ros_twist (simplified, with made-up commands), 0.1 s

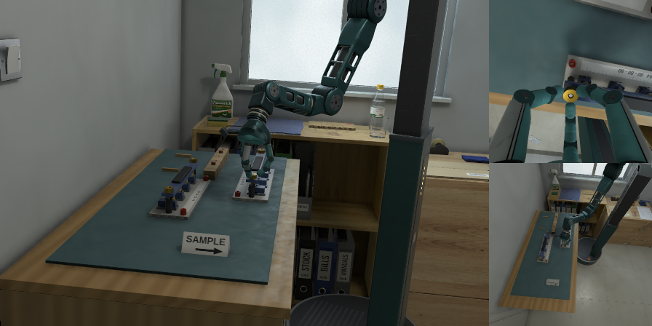R 265 445 951, 0 0 -100, 1 -100 0, 25, tips 0 -22 152, 17 10 152, -18 11 152. Base. Camera -368 1832 1409, 41 -87 -27, -90 -44 5

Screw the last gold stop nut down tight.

twist: {linear: {x: -0.010, y: -0.017, z: 0.108}, angular: {x: 0.00, y: 0.00, z: 0.00}}
gripper: {position: 0.042}
thumb: {thumb_x: 0.000, thumb_y: -0.061, thumb_z: 0.000}
index: {index_x: 0.084, index_y: 0.042, index_z: 0.008}
middle: {middle_x: -0.062, middle_y: 0.031, middle_z: 0.007}
cmd_vel: {linear: {x: 0.000, y: 0.000}, angular: {z: 0.00}}
